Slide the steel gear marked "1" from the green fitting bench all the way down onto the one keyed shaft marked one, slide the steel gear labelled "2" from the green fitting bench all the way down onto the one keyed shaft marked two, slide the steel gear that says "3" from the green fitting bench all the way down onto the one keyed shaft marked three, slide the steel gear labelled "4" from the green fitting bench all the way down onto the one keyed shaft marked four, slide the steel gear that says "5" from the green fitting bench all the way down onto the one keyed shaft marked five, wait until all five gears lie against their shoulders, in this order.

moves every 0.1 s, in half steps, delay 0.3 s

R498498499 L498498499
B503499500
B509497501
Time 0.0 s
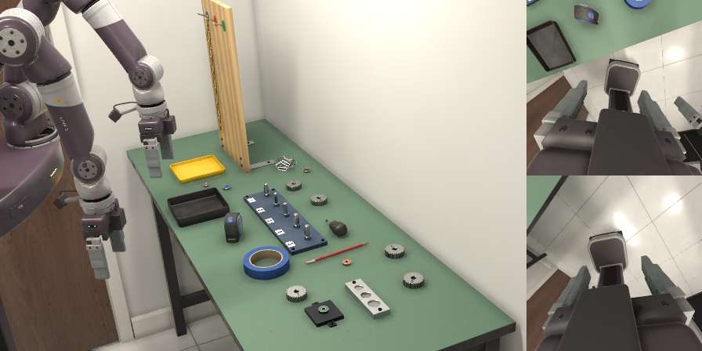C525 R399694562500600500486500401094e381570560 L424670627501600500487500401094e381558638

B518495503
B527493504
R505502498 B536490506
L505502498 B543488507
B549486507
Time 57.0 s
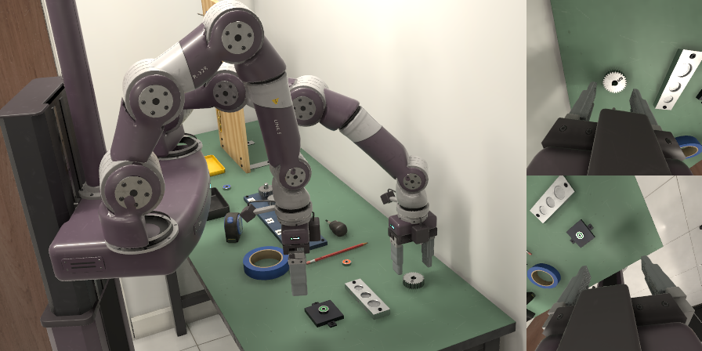C525 R497694534499600500496500400094e479569530 L563725584500600500405500470062e509625596

L500536494499506497500
L497530497
L498518499
hold
L497500501500500500500
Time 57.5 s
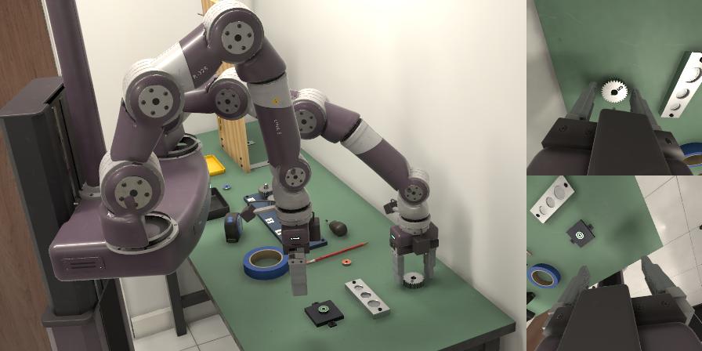C525 R497694534499600500496500400094e479569530 L563732582500600500403500475062e509632595

L497500501500500500466
hold
hold
hold
hold
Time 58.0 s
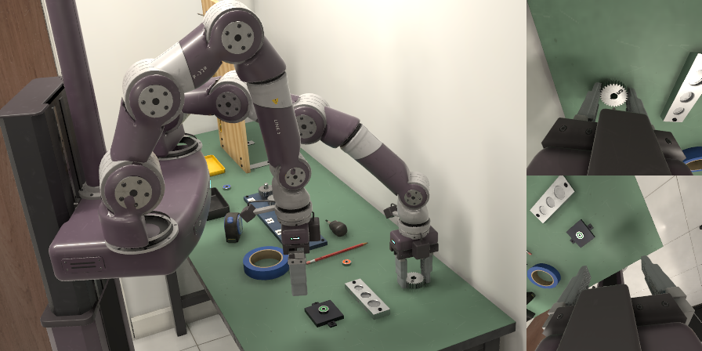C525 R497694534499600500496500400094e479569530 L563734582500600500403500475047e509635595

hold
L497484501
L497464501
L495432502500496500500
L485408509502490501500
L468402530502472501500
L449414550499454502500
L434442565499440502500
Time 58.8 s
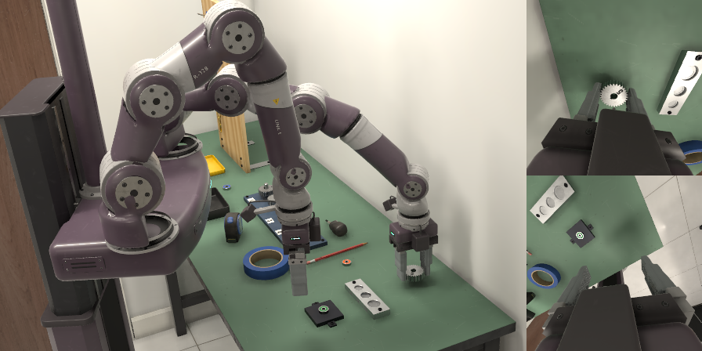C525 R497694534499600500496500400094e479569530 L563727583501600500404500474047e509626595

L423468574501430503500
L420486577501426503500
L420494577501424503500
L418498576501424503500
L418498576501424503500
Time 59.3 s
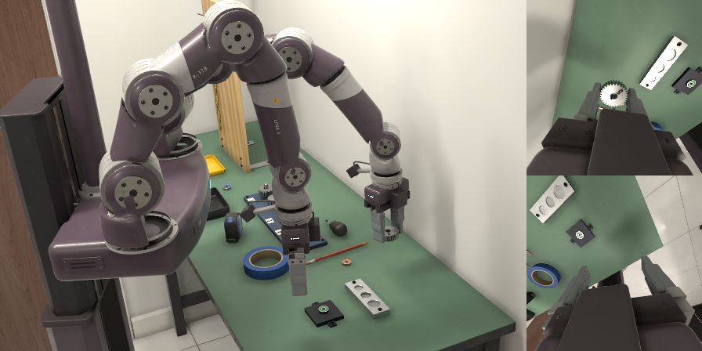C525 R497694534499600500496500400094e479570530 L549709596501600500425501434047e503599603

L419496579502424501500
L420496577502424501500
L418498576501424503500
L422500573501426503500
L434508564502434501500
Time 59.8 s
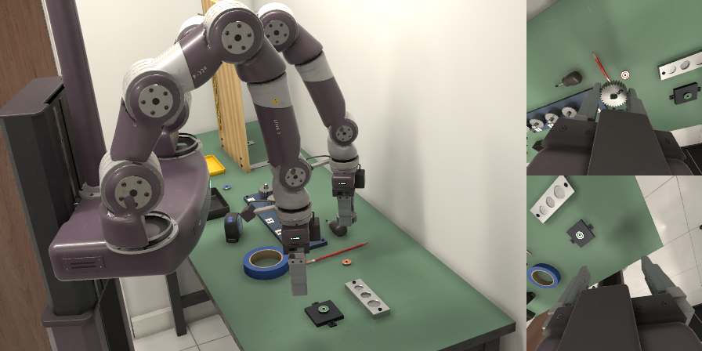C525 R497694534499600500496500400094e479570530 L528708618501600500487500401047e496589616

L447518549502444501500
L466522529502464501500
L484520513500482500500
L495510502500492500500
hold
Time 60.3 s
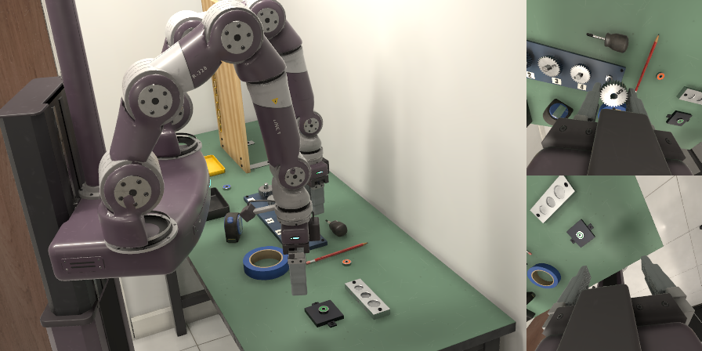C525 R497694535499600500496500400094e479570530 L510711636500600500549500413047e489587630

L498498499
hold
hold
hold
hold
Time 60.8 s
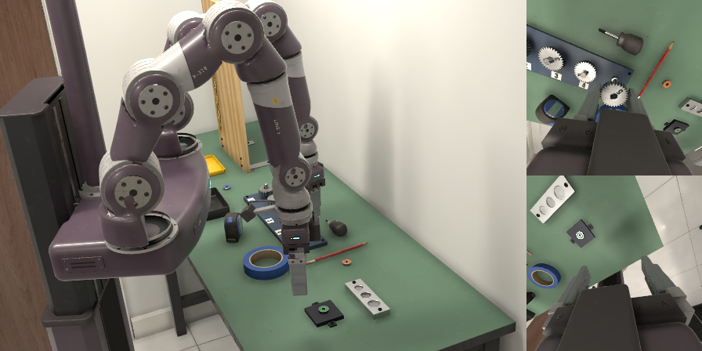C525 R497694534499600500496500400094e479570530 L508714638500600500556500417047e490589632

hold
L499496497
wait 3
L497500497
L495506496
L494510493500502500500
L494512493
L494512493
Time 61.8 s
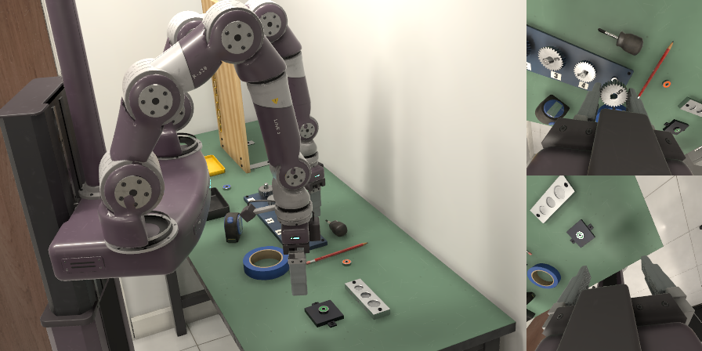C525 R497694535499600500496500400094e479570530 L508714638500600500556500417047e490590632

L494512493500502500500
L496512494
L495510496
L494508498
L496506498
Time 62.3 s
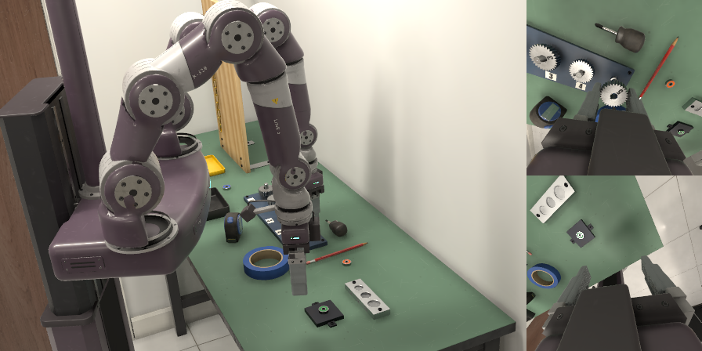C525 R497694535499600500496500400094e479570530 L507718636500600500555500416047e492593631

L498504499
L498502499
L498502499
L499502497
hold
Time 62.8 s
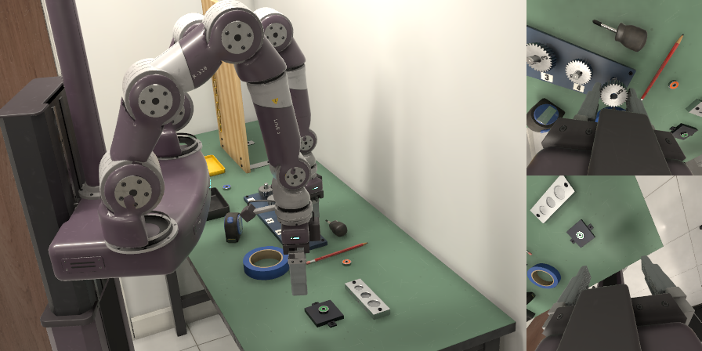C525 R497694535499600500496500400094e479570530 L506721636500600500554500416047e493595632

L497500497500502500500
hold
hold
L497500497
L497502497
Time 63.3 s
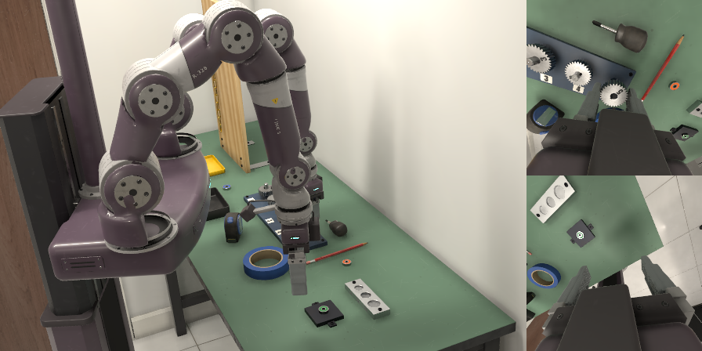C525 R497694535499600500496500400094e479570530 L507722636500600500554500416047e493596632

L497504497
L497508497
L497508497
L497508497
L497510497
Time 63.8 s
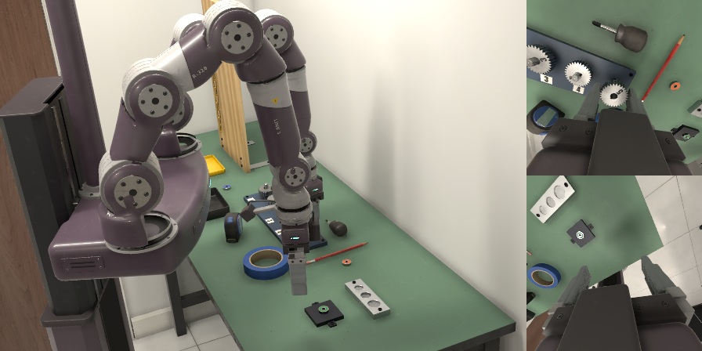C525 R497694535499600500496500400094e479570530 L507722636500600500554500416047e493597632

L497512497
L497512497
L497512497
L497512497
L497510497
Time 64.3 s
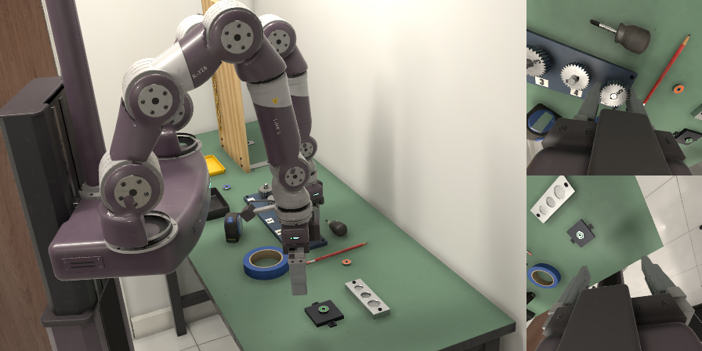C525 R497694535499600500496500400094e479570530 L507726636500600500554500416047e494600632

L497506497
L497502497
hold
hold
L497500497500500500515
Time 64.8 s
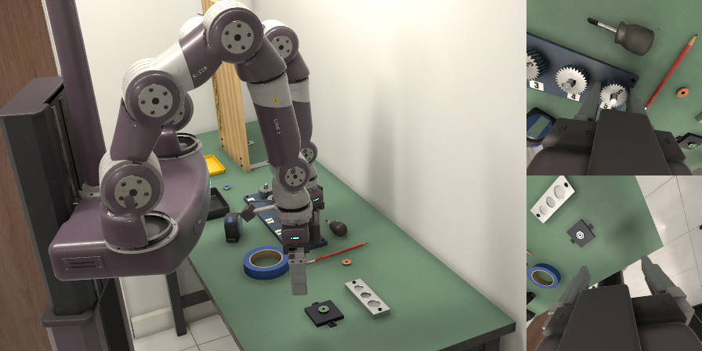C525 R497694535499600500496500400094e479570530 L507729636500600500554500416047e495603632

L497498497
Re502500501 Le493500497
L499494497
L498482499
L499466502501500498500
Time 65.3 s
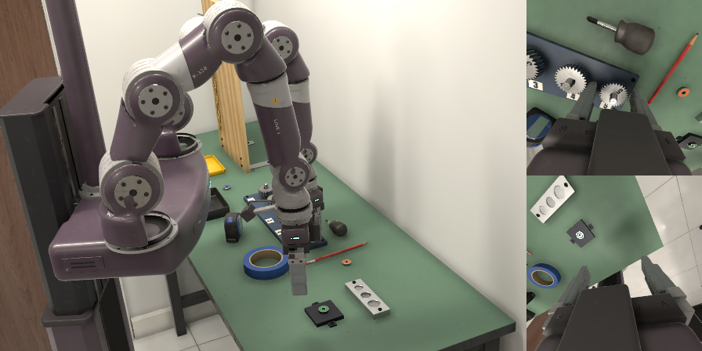C525 R497694534499600500496500400094e479570530 L506729636500600500554500416062e495603632

L497438501501502498500
L493410497500508500500
L483392493499528502500
L473390491499548502500
L469406491499556502500
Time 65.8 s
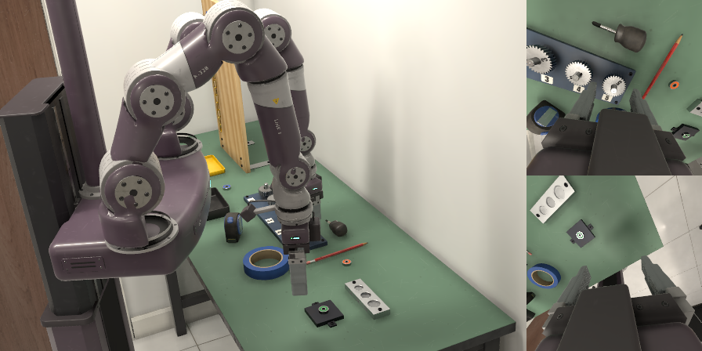C525 R497694535499600500496500400094e480570530 L506719636501600500553500415062e492596631

L469428491499556502500
L476454494499542502500
L486472496499526502500
L494486498
L496496498500504500500
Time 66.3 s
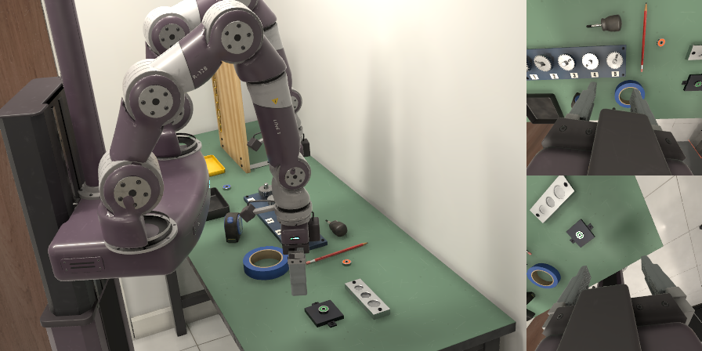C525 R497694534499600500496500400094e480570530 L500694634501600500512500401062e476573627

L496498498
hold
hold
hold
hold
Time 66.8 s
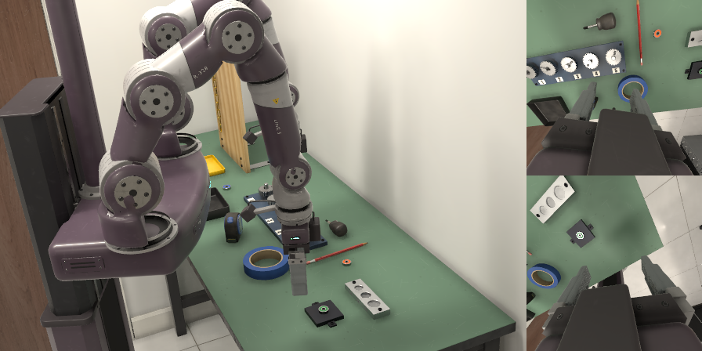C525 R497694534499600500496500400094e480570530 L499692634501600500503500400062e473570626

hold
hold
hold
hold
hold
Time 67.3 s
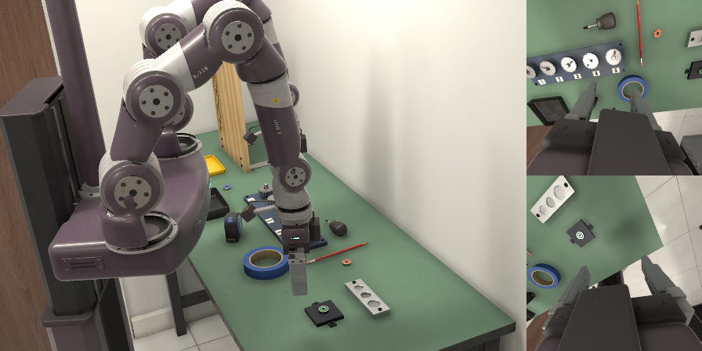C525 R497694534499600500496500400094e480570530 L499692634501600500503500400062e473570626

hold
hold
hold
hold
hold
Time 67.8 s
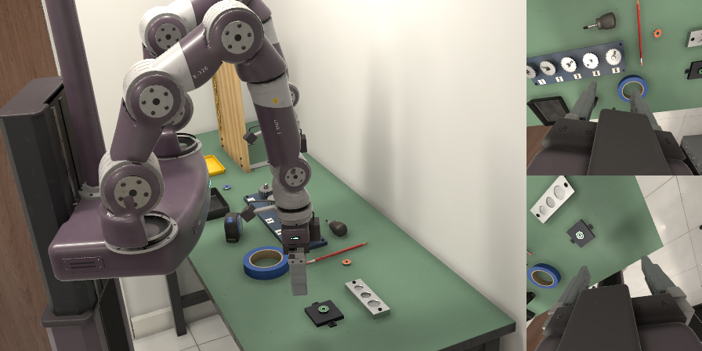C525 R497694534499600500496500400094e480570530 L499692634501600500503500400062e473570626

hold
hold
hold
hold
hold
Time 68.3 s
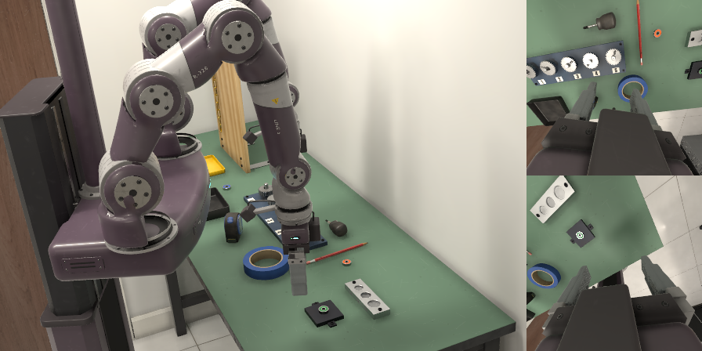C525 R497694534499600500496500400094e480570530 L498692634501600500503500400062e473570626

done
